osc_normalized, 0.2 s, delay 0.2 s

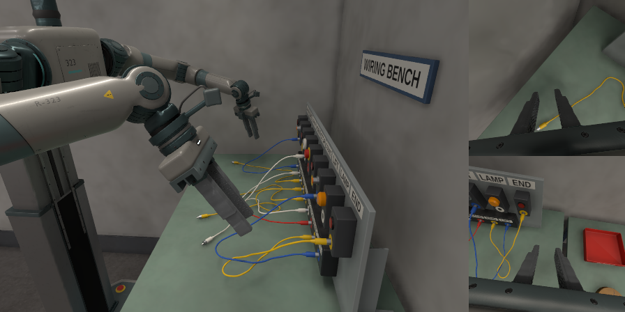R 622 -390 320, 57 1 -82, 2 -100 0, 34. L 577 591 142, 23 26 -94, 75 -66 0, 35. Base. Camera 667 -794 607, -13 91 -38, 99 12 -3

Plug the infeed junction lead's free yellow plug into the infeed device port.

[0.000, 0.000, 0.000, 0.000, 0.000, 0.000, 0.47, -0.092, -0.017, 0.040, 0.025, -0.005, 0.214, 0.46, 0.000, 0.000, 0.000]
